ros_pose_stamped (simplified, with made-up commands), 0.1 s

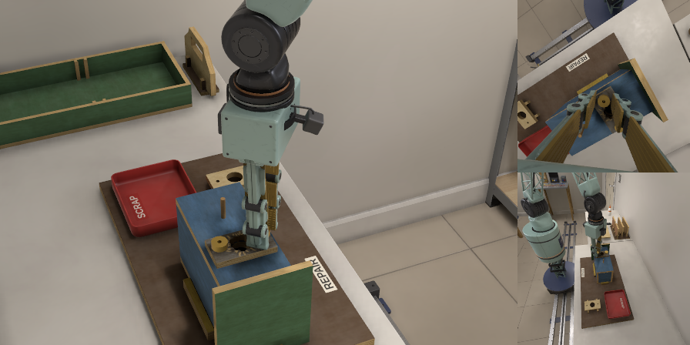R 466 -378 205, 0 0 -100, 63 78 0, 35. Camera 834 547 1094, -29 -73 -62, -93 37 0
pose: {position: {x: 0.4664, y: -0.3775, z: 0.2050}, orientation: {x: -0.335, y: -0.942, z: -0.002, w: 0.002}}
gripper: {position: 0.0352}

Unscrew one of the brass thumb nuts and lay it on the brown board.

pose: {position: {x: 0.4666, y: -0.3777, z: 0.2051}, orientation: {x: -0.491, y: -0.871, z: -0.002, w: 0.001}}
